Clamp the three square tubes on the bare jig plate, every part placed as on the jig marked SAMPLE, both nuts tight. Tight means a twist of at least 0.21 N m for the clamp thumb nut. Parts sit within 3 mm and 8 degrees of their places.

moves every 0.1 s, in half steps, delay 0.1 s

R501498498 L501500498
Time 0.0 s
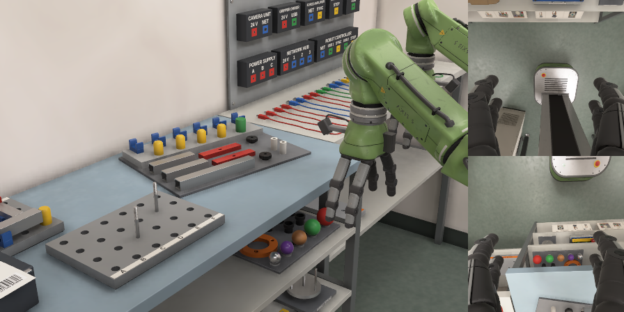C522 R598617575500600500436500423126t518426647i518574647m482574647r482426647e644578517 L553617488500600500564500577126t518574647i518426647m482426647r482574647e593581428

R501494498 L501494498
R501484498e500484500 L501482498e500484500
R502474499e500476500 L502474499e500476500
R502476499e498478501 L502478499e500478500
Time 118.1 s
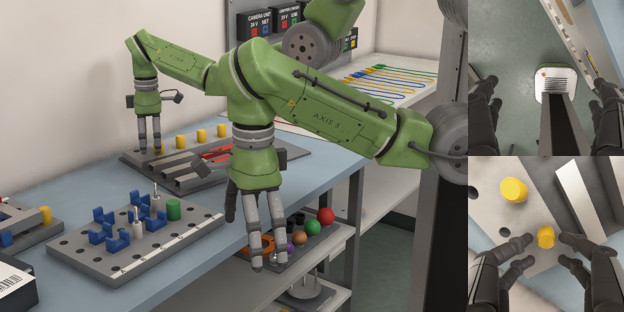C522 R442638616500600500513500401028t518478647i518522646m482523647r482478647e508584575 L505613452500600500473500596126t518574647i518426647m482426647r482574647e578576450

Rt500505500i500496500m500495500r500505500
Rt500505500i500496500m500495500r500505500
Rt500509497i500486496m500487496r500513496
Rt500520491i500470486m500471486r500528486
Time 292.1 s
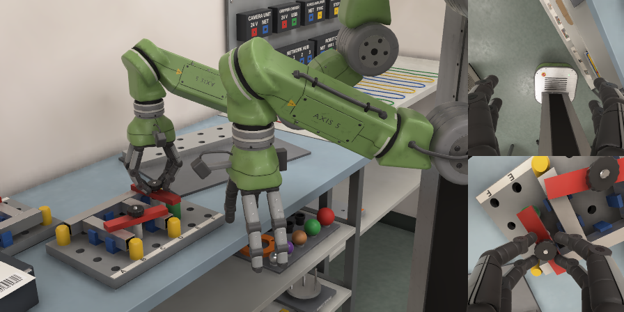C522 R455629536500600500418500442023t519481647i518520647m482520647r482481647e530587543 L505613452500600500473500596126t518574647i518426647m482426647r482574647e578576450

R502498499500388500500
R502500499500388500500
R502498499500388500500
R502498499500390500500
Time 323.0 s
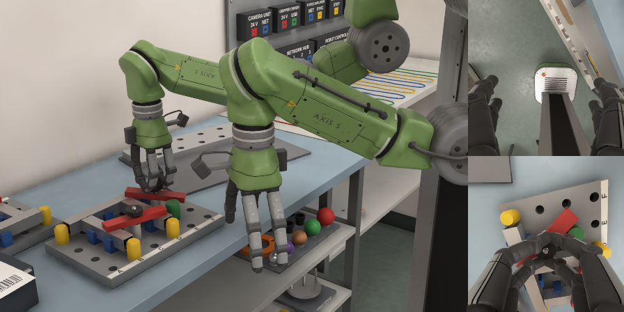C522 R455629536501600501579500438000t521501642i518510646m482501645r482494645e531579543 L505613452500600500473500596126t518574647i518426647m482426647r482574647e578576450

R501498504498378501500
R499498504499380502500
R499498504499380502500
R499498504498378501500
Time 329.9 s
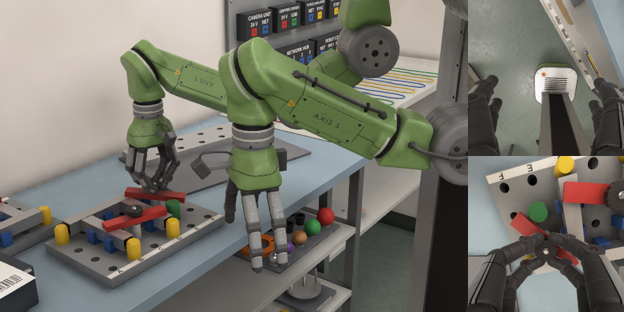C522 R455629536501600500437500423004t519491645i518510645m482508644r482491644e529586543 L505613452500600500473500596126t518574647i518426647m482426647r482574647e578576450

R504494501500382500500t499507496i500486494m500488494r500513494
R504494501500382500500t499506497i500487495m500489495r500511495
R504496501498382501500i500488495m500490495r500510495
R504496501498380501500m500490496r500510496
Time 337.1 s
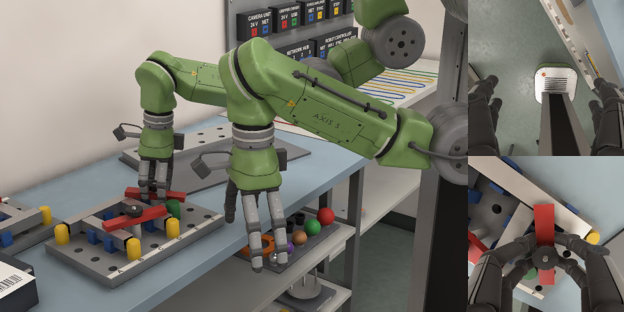C522 R456634537490599501507499600017t519483645i518516646m482517645r482483645e539580544 L505613452500600500473500596126t518574647i518426647m482426647r482574647e577576450

R500494500499500490500t500527486i500462477m500463479r500538477
R500492500499500488500i500461476m500463478r500539477
R500492500499500488500
R500494500499500490500
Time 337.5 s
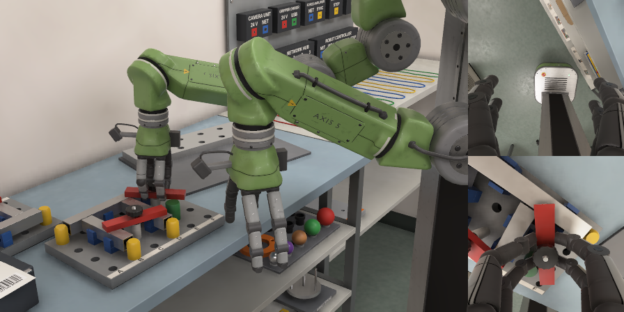C522 R455633537498600500507500600017t519483645i518516646m482517645r482484645e533578543 L505613452500600500473500596126t518574647i518426647m482426647r482574647e577576450

R500494500500500492500
R502494499498500494500
hold
hold
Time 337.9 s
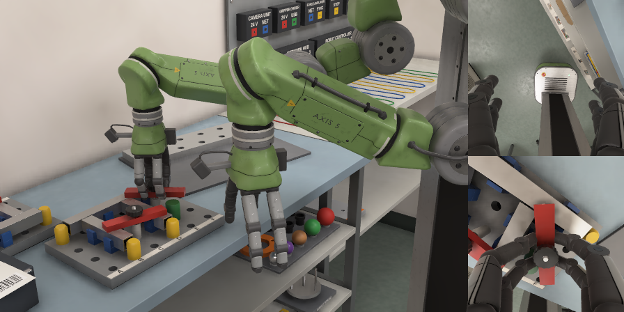C522 R455633537502600500507500600017t519483645i518516646m482517645r482484645e531576543 L505613452500600500473500596126t518574647i518426647m482426647r482574647e578576450

hold
hold
R502496499500514500500
R502496501500528500500
R502496501500534500500
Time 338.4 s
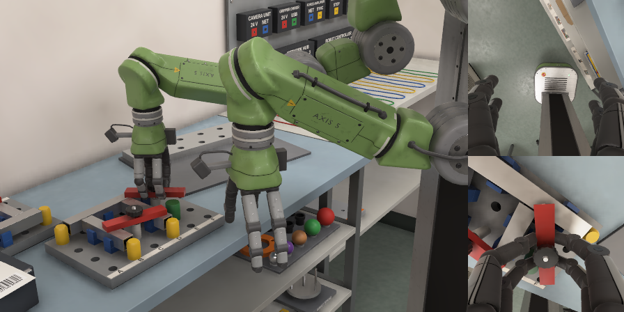C522 R455633537502600499514500599017t519483645i518516646m482517645r482484645e531577543 L505613452500600500473500596126t518574647i518426647m482426647r482574647e578576450

R502496499502536499500
R502496499502538499500
R502496499500538500500
R502496501500536500500
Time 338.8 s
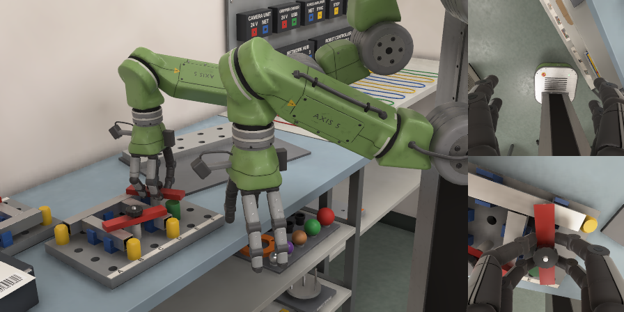C522 R455633537502600499540500592017t519483645i518516646m482517645r482484645e531578543 L505613452500600500473500596126t518574647i518426647m482426647r482574647e578576450

R502496499500536500500
R502496499500530500500
R502496499501524502500
R502498499501514502500
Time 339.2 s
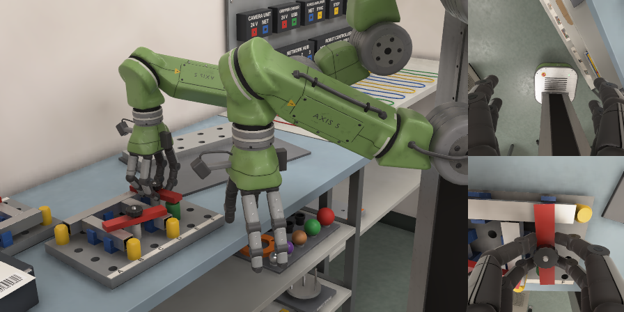C522 R455633537502600499561500579017t519483645i518516646m482517645r482484645e531579544 L505613452500600500473500596126t518574647i518426647m482426647r482574647e578576450

R502500499503504503500
hold
hold
hold
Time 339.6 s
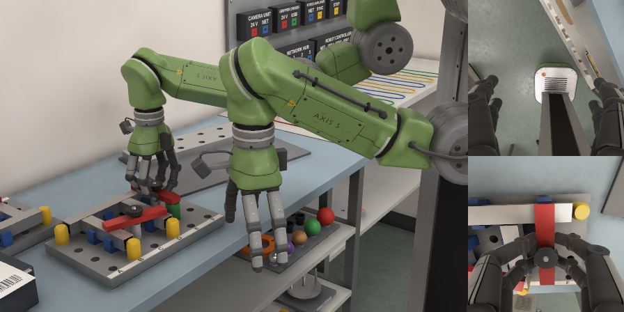C522 R455633536500600500564500577017t519483645i518517646m482517645r482484645e532580543 L505613452500600500473500596126t518574647i518426647m482426647r482574647e577576450

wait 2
Rt500522489i500468482m500469484r500532483
Rt500509497i500487495m500487496r500513495
Rt500499500i500500501m500500501r500500501
Rt500499500i500501500m500501500r500499500
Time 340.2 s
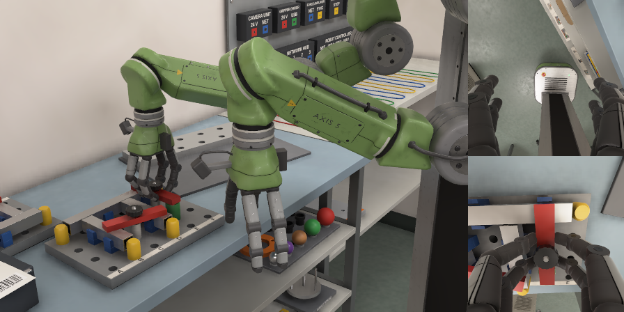C522 R455633537500600500564500577019t519483646i518517646m482518646r482483646e532580543 L505613452500600500473500596126t518574647i518426647m482426647r482574647e577576450

Rt500498500i500501500m500501500r500499500
Rt500498500i500501499m500501499r500499499
Rm500501499
Rr500499499
Rt500501500
R502492501
R502486501
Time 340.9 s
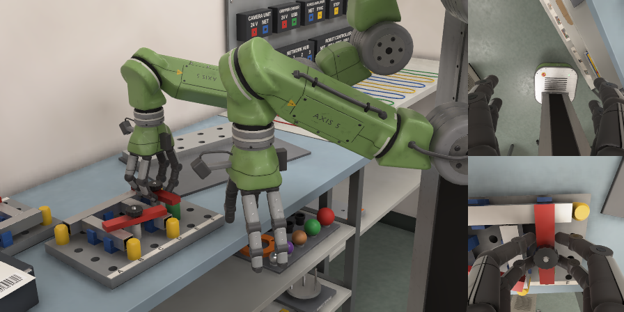C522 R455633537500600500564500577024t519480646i518520646m482520645r482480645e532580543 L505613452500600500473500596126t518574647i518426647m482426647r482574647e577576450

R502484499
R502486499
R502484499t500499500i500502501r500499501
R502484499t500498500i500503501m500502501r500498501
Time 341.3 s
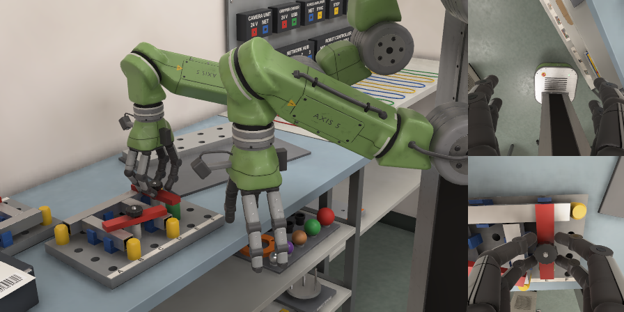C522 R455630537500600500564500577023t519480646i518520646m482520645r482480645e531578543 L505613452500600500473500596126t518574647i518426647m482426647r482574647e577576450

Rr500498501
Rt500498500m500502501
Rt500499501
Rt500499501i500501500
Rt500501500i500498500m500499500r500501500
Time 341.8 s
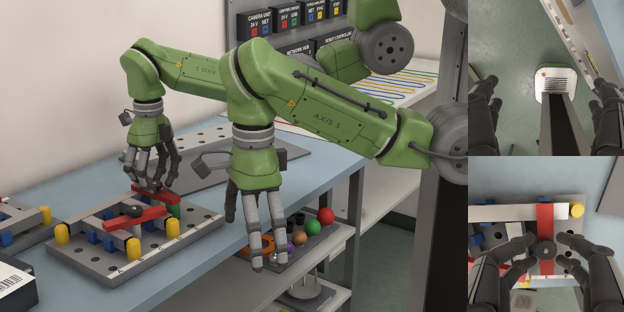C522 R455629537500600500564500577029t519477647i518522647m482522646r482478646e531578543 L505613452500600500473500596126t518574647i518426647m482426647r482574647e577576450

Rt500505500i500495500m500493500r500504500
Rm500491500
Rt500505500i500495500m500496500r500504500
Rt500505500i500495500m500496500r500504500
Rt500505500i500495500r500504500
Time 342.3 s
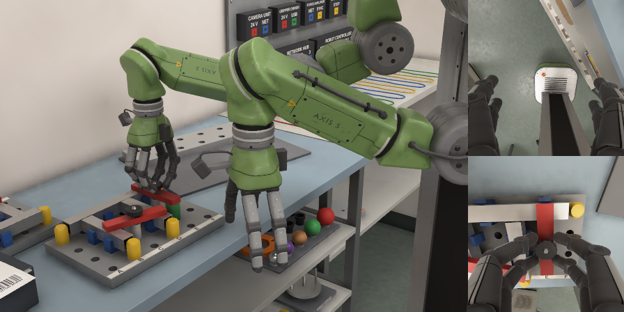C522 R455628537500600500564500577018t519483646i518517647m482515646r482482646e531578543 L505613452500600500473500596126t518574647i518426647m482426647r482574647e577576450

Rm500497500r500504500
Rt500503499i500495498m500495499r500504499
R502498501500506500500t500508496i500486494m500486494r500513495
R502498501500542500500t500507497i500489496m500489496r500511496
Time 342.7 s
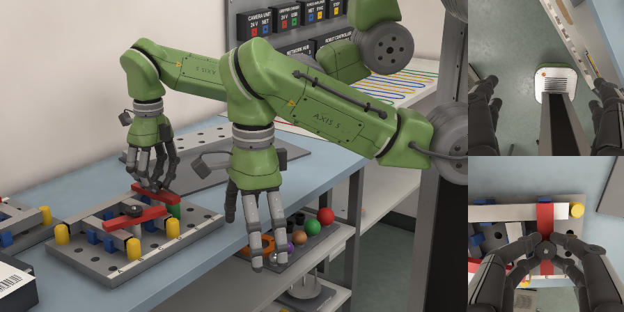C522 R455629537500600500565500576009t519488646i518512646m482513646r482486646e531578543 L505613452500600500473500596126t518574647i518426647m482426647r482574647e577576450

R502498499500586500500r500510496
R502496499500608500500t499506498i500492497m500490496r500510496
R502496499500612500500t499507497i500490495m500489495r500511495
R502498499500612500500t499508497i500488495m500487495r500513495
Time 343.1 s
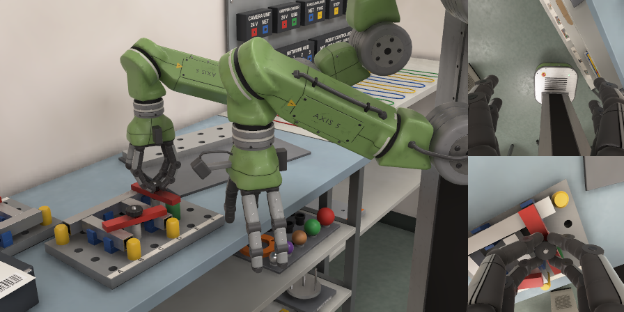C522 R455629537500600500597500524004t519489645i518509645m482511645r482488645e531582543 L505613452500600500473500596126t518574647i518426647m482426647r482574647e577576450

R500498500502614499500i500489495m500488495r500512495
R500496500502614499500t500507497i500491496r500510496
R502496499500612500500t500505498i500493497m500491496r500508497
R502498501500612500500t500503499i500495498m500493497r500506498
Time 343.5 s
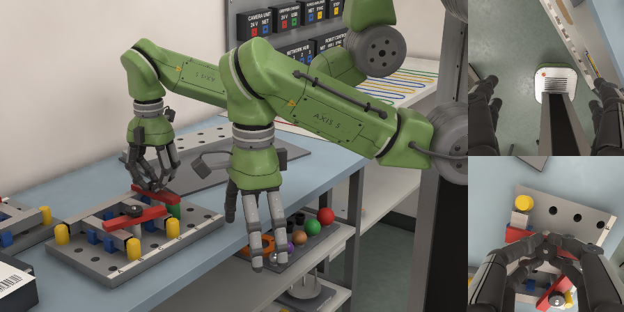C522 R455629536500600500583500444003t519490645i518509645m482511646r482489645e530586543 L505613452500600500473500596126t518574647i518426647m482426647r482574647e578576450

R501498502500614500500t499502499i500496499m500494498r500504499
R502498501500614500500t499501500i500497499m500495499r500503499e498508499
R502498501500612500500i500497499m500496499r500502499
R501498502500614500500t500501500i500498499m500497499r500501499
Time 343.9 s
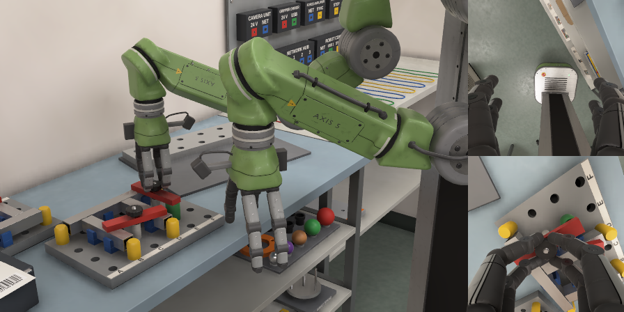C522 R455629536500600500513500401005t519489646i518511646m482512646r482488646e529589543 L505613452500600500473500596126t518574647i518426647m482426647r482574647e578576450

R501498502500614500500t500501500i500499500m500497499r500501500e498504499
R502498501500612500500t500500499i500499500m500498499r500500501
R502500501500612500500t499500500i500499500e496500499
R501500502500612500500i500499500m500499500
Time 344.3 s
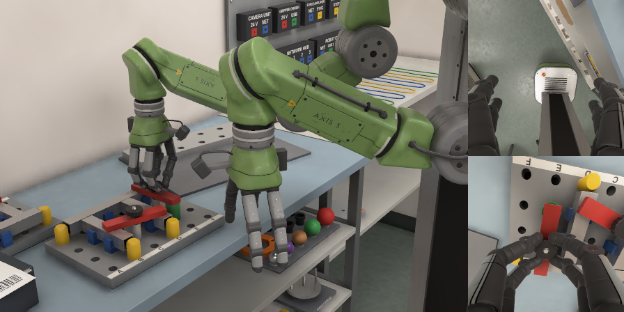C522 R455629536499600500435499424007t519489646i518511646m482512646r482487647e529590543 L505613452500600500473500596126t518574647i518426647m482426647r482574647e578575450

R502498501499614498500r500500499
R502500501500614500500t500499500i500501500
R501500502500608500500r500499500
R502498501500570500500
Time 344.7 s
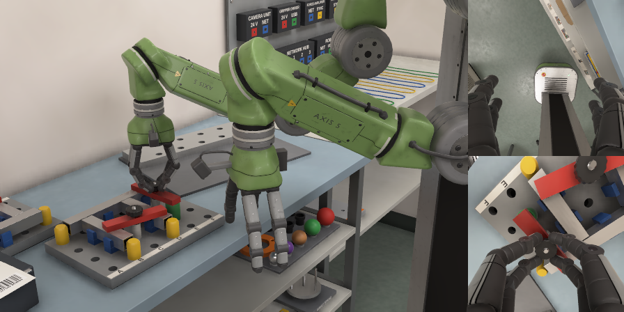C522 R455629536500600500400500497008t519488646i518511646m482512647r482487646e528593543 L505613452500600500473500596126t518574647i518426647m482426647r482574647e578575450

R502498501500528500500t500501500i500499500r500501500
Rt500503499i500497499m500496498r500504498
Rt500504499
Rt500503499r500504499
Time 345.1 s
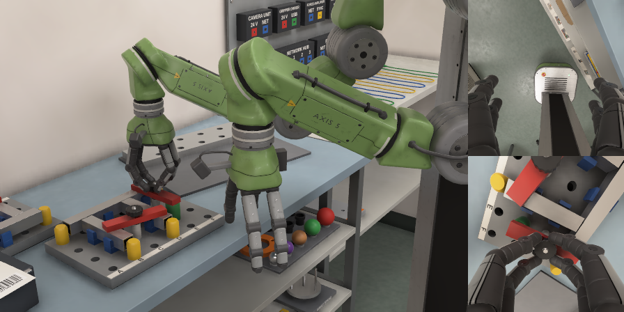C522 R455629536500600500402500519007t519488646i518511646m482512646r482487646e528593543 L505613452500600500473500596126t518574647i518426647m482426647r482574647e578575450

Rt500501500i500499500m500499500r500501500
Rt500498500i500501500m500501501r500499501
Rt500498500i500502500m500502500r500498500
R502500501t500497500i500502500m500503500r500497500
Rt500497500i500503500m500503500r500496500
Rt500495500i500507500m500507500r500494500
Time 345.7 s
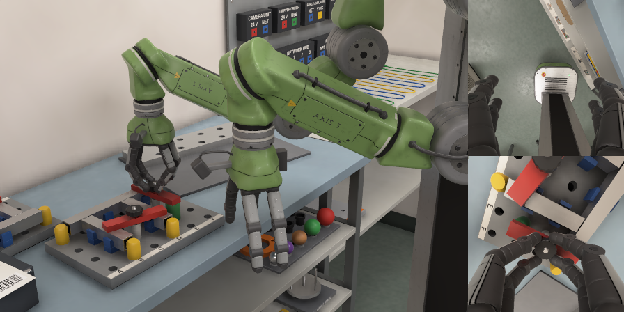C522 R455629536500600500402500519011t519486646i518512646m482514646r482485646e528593543 L505613452500600500473500596126t518574647i518426647m482426647r482574647e578575450

Ri500508500m500505500r500496500
Ri500507500r500498500
Ri500502500
R502498499500494500500
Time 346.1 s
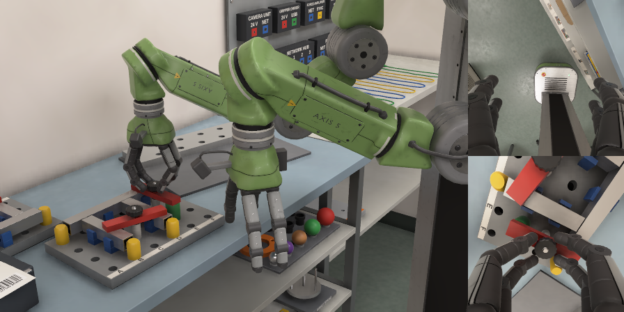C522 R455629537500600500402500519023t519481646i518520646m482519647r482480646e528593543 L505613452500600500473500596126t518574647i518426647m482426647r482574647e578575450

R502496499500460500500
R502494499500418500500
R502494499500398500500
R504496499500394500500
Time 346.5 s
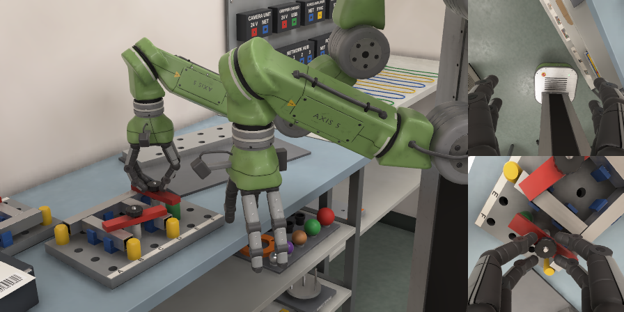C522 R455628537500600500402500479022t519481646i518520646m482519647r482481646e528591543 L505613452500600500473500596126t518574647i518426647m482426647r482574647e578575450

R502498499500392500500
R502498499500392500500
R502498499500392500500
R502498499500394500500
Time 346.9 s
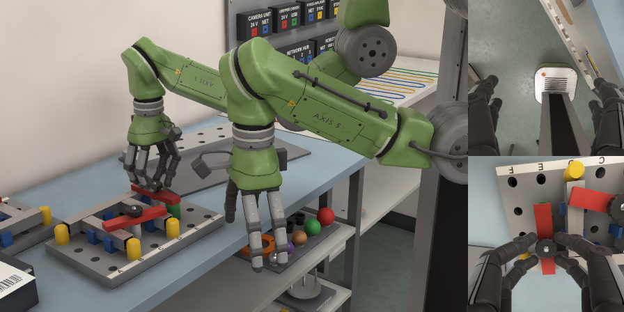C522 R455628537500600500447500415022t519481646i518520646m482519647r482481646e529588543 L505613452500600500473500596126t518574647i518426647m482426647r482574647e578575450

R502500501500394500500
R502498501498392501500
R502498501498392501500
R502498499500392500500
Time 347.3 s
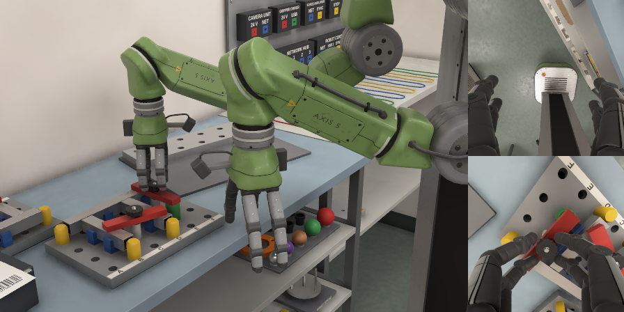C522 R455628537500600499524499403022t519481646i518520646m482519647r482481646e530584543 L505613452500600500473500596126t518574647i518426647m482426647r482574647e578575450

R502498499501394502500
R502498499501394502500
R502500499500392500500
R502498499500392500500
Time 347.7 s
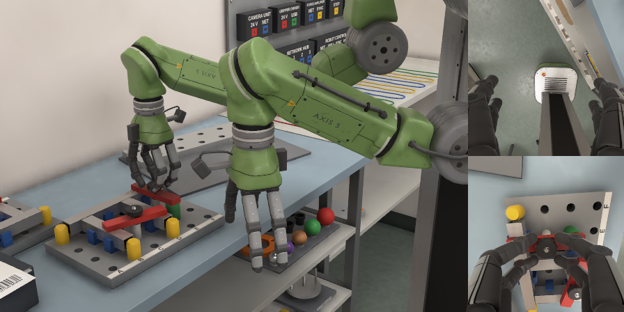C522 R455628537500600500586500449022t519481646i518520646m482519647r482481646e530581543 L505613452500600500473500596126t518574647i518426647m482426647r482574647e578575450

R502498499500394500500
R502498499501394502500
R502500499498392501500
R502498501500392500500
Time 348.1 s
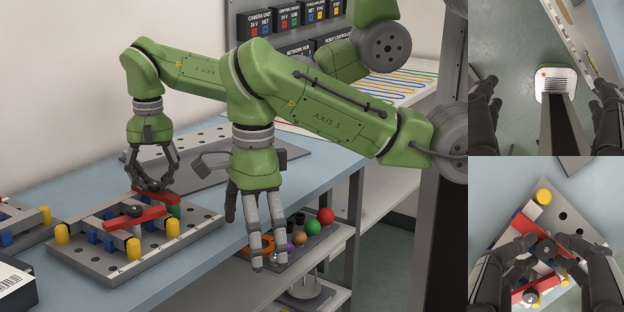C522 R455628536500600500596500526022t519481646i518520646m482519647r482481646e531578543 L505613452500600500473500596126t518574647i518426647m482426647r482574647e578575450

R502498501500392500500
R502498499500392500500
R502500499498394501500
R502502499499394502500
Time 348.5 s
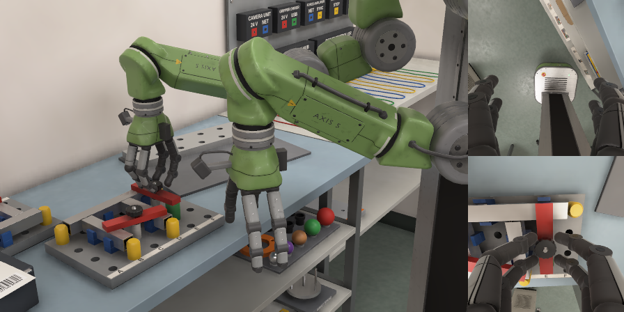C522 R455628537501600500548499588022t519481646i518520646m482519647r482481646e531574543 L505613452500600500473500596126t518574647i518426647m482426647r482574647e578575450

R502502501499392502500
R502500499500398500500e500496500
R502500499500432500500
R502500499500474500500
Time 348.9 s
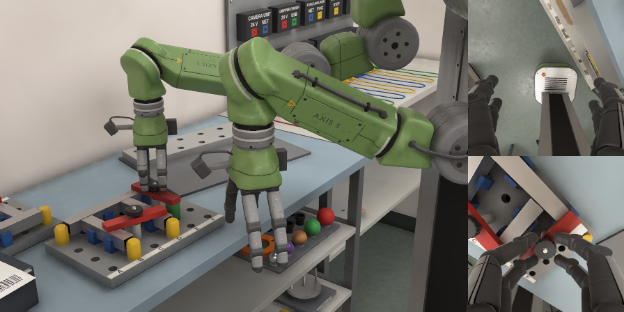C522 R455629537500600500475500597022t519481646i518520646m482519647r482481646e532573543 L505613452500600500473500596126t518574647i518426647m482426647r482574647e578576450

hold
hold
Rt499502500i500499500m500498500r500502500
Rt499505500i500496500m500495500r500505500
hold
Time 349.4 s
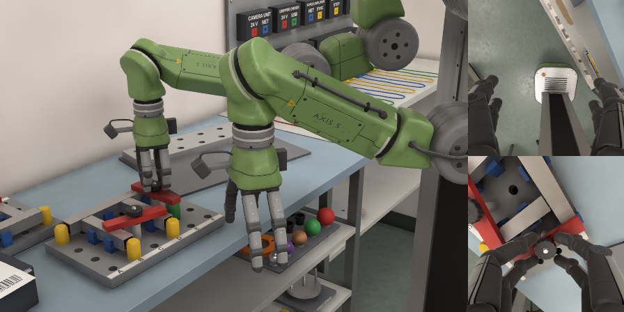C522 R455629537500600500470500596019t518483646i518519646m482518647r482482647e532573543 L505613452500600500473500596126t518574647i518426647m482426647r482574647e578576450

Rt500505500i500496500m500495500r500505500
Rt500505500i500496500m500495500r500505500
Rt501500500i500496500m500495500r500505500
Rt500499500i500496501m500495500r500501500
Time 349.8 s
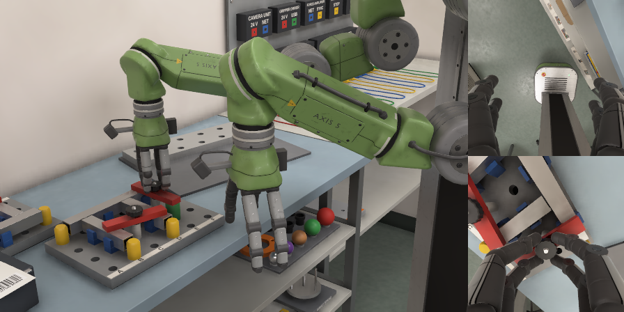C522 R455629537500600500471500596012t519486647i518514647m482512647r482487647e532573543 L505613452500600500473500596126t518574647i518426647m482426647r482574647e578576450

Rt500503499i500498500m500497499r500503499
Rt500508497i500493497m500491496r500509496
Rt500511496i500488494m500487494r500514494
R502498499500504500500
R502498499500542500500i500489495
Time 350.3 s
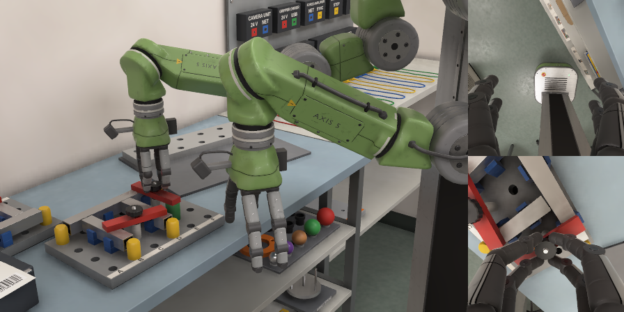C522 R455629537500600500472500596006t519489646i518511646m482510646r482490646e532573543 L505613452500600500473500596126t518574647i518426647m482426647r482574647e578576450

R502496501500588500500t499509496m500488494
R501496502500612500500i500488495m500486494r500512495
R500498500500616500500t499511495i500486494m500485493r500514494
R502496501502616501500t500512495i500485493m500484492r500515493
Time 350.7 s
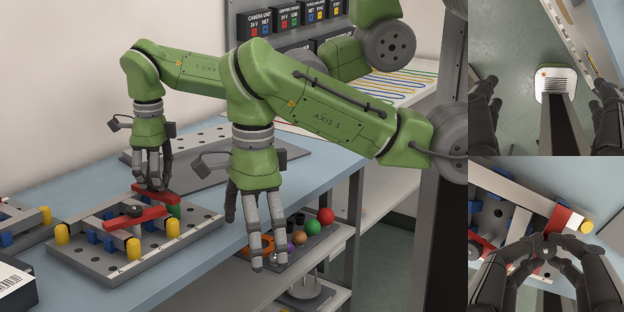C522 R455629536501600499543500590005t519490646i518511645m482509646r482491646e531576543 L505613452500600500473500596126t518574647i518426647m482426647r482574647e578576450

R502496501502616499500
R500496500500616500500i500486494
R501496502500616500500t499511495
R501496502500616500500
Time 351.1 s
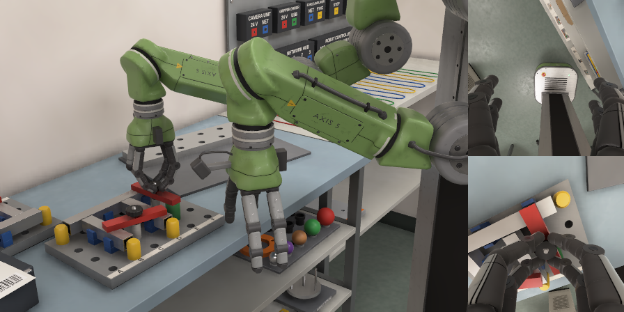C522 R455629536500600499597500526003t520491646i518510645m482509646r482491645e531581543 L505613452500600500473500596126t518574647i518426647m482426647r482574647e578576450

R501496502502616499500
R502496501502616499500
R502496501500616500500
R502496501500614500500
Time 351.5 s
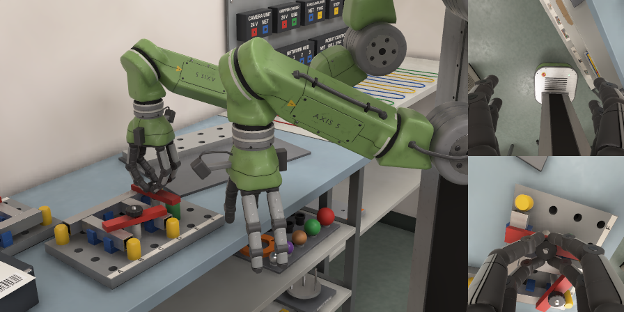C522 R455629536500600500583500444003t519491646i518510645m482509646r482491645e530585543 L505613452500600500473500596126t518574647i518426647m482426647r482574647e578576450

R502496501500616500500
R502496501500616500500
R502496501500616500500
R502496501500616500500
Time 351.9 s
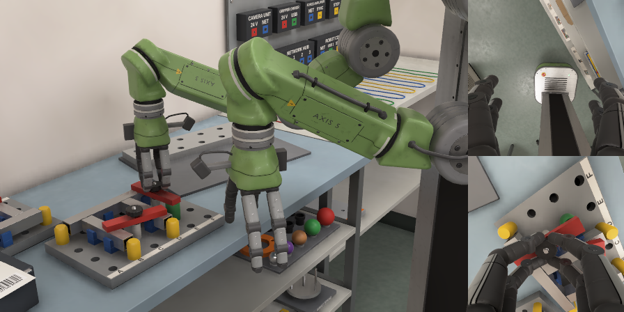C522 R455629536500600500511500401003t519491646i518511645m482509646r482491645e529589543 L505613452500600500473500596126t518574647i518426647m482426647r482574647e578576450

R502496501500616500500e496504499
R502496501500614500500
R502496501500610500500e496498499
R502496501500572500500
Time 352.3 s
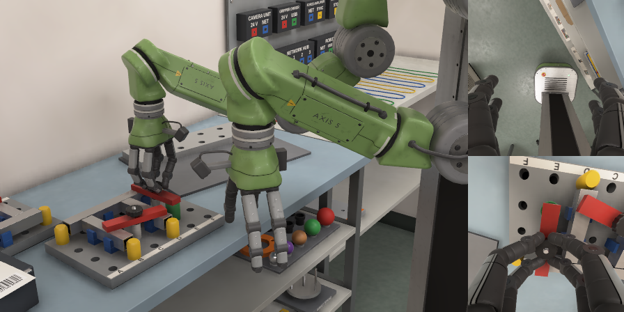C522 R455629537500600500433500426004t519491646i518511646m482509646r482491645e529590543 L505613452500600500473500596126t518574647i518426647m482426647r482574647e578575450

R502496501500528500500
hold
Ri501485493m501485493r501514494
R502496501500502500500
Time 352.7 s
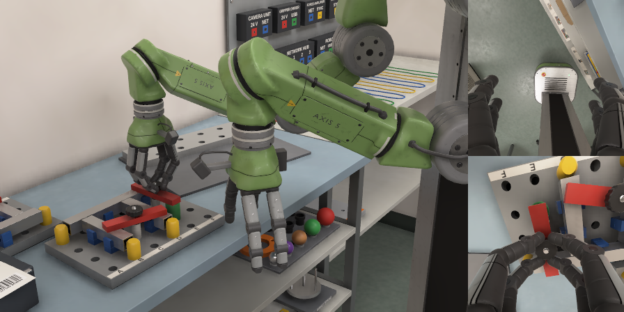C522 R455629537500600500424500435003t519491646i518511646m482509646r482491645e529590543 L505613452500600500473500596126t518574647i518426647m482426647r482574647e578575450

R502496499500530500500
R502496499500560500500t498511495i501486494m501485493r501513494
R502496501500576500500i501485493m501484493r501514494
R502496501500576500500i501485493m501485493r501514494
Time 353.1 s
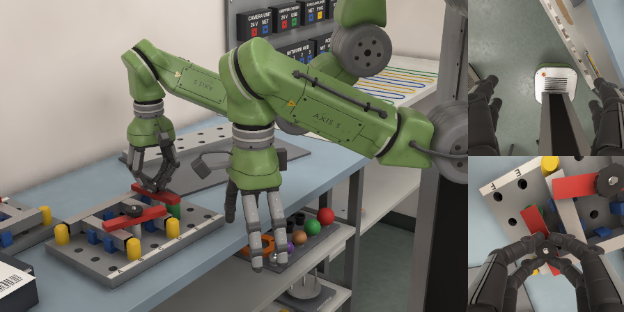C522 R455629537500600500406500467004t519491646i518511646m482509646r482491646e528591543 L505613452500600500473500596126t518574647i518426647m482426647r482574647e578575450

R502496499500550500500
R502496499500520500500i501485493m501484492r501514493
Ri501485493m501485492r501514493
Ri501485493m501485492r501514493e509478502
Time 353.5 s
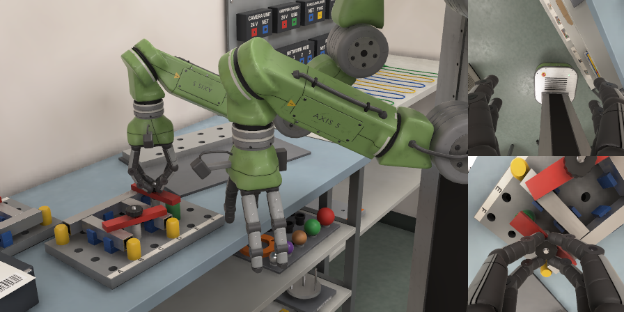C522 R455629537500600500401500489004t519491646i518510645m482509646r482491646e528592543 L505613452500600500473500596126t518574647i518426647m482426647r482574647e578575450

Ri501485493m501485493r501513494e509478502
Ri501486493m501485493r501513494e509478502
Ri501486493m501485493r501513494e509478502
R502494499i501486493m501485493r501513494
Ri501486493m501485493r501513494e508478500
Ri501486493m501485493r501513494e509478502
Ri501486493m501485493r501513494e509478502
Ri501486493m501485493r501513494e508478500
Ri501486493m501485493r501513494
Ri501486493m501485493r501513494
R502494499501518502500i502486494m502485493r502513494
R502494499501554502500i502486494m502485493r502513494
R502494499500566500500t499512494i502486494m502484493r502513494
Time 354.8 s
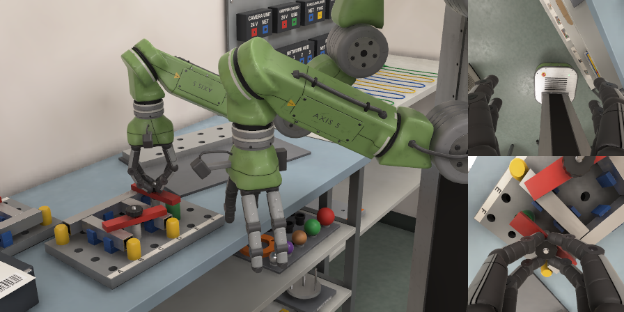C522 R455629537500600500400500499004t519491646i518510645m482509646r482491646e528593543 L505613452500600500473500596126t518574647i518426647m482426647r482574647e578575450

R502494499500540500500i502486494m502485493r502513494
Ri502486493m502484492r502513494
Ri502486493m502484492r502513494
Ri502486493m502484492r502513494
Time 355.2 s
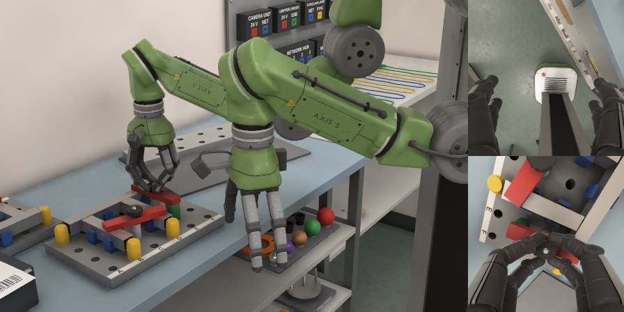C522 R455629537500600500403500524004t519491646i518510646m482509646r482491646e527594543 L505613452500600500473500596126t518574647i518426647m482426647r482574647e578575450

R502494499500514500500i502486494m502484493r502513494
R502494499500546500500i502486494m502484493r502513494
R502494499500572500500t498512494i502486493m502484492r502513494
R502494499500580500500i502486493m502484492r502513494
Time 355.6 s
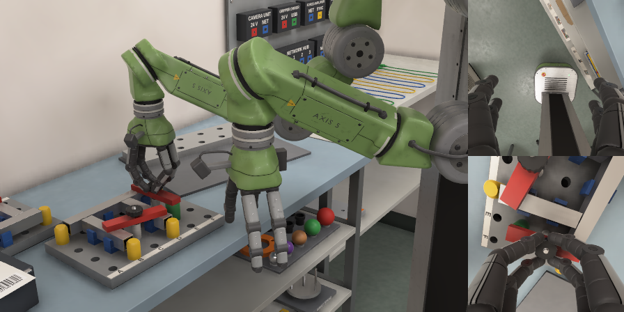C522 R455629537500600500410500545004t519491646i518510646m482509646r482491646e527594543 L505613452500600500473500596126t518574647i518426647m482426647r482574647e578575450

R502494499500566500500i502486493m502484492r502513494
R502494499501534502500i502486494m502485493r502513494
Ri502487494m502485493r502513494
Ri502487494m502485493r502513494
